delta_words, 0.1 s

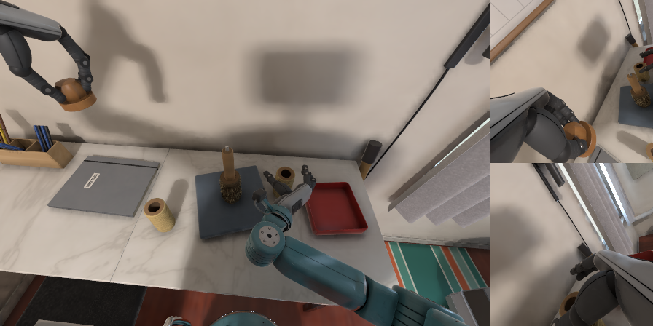R 114 447 341, -14 26 96, 99 0 14, 93, tips 15 -7 124, 21 101 126, 4 101 125. L -291 180 315, 0 100 0, -49 0 -87, 26, tips 16 -26 124, 21 -66 125, 4 -69 125. Base. Head 5 50. Camera 582, 0 77 64, 100 0 0

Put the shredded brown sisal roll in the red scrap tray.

R left 24 up 11 near 13 ccw 8 close 1t500500500i500500500m500500500 L right 0 close 15t503471490i499516494m501512495 B500500500
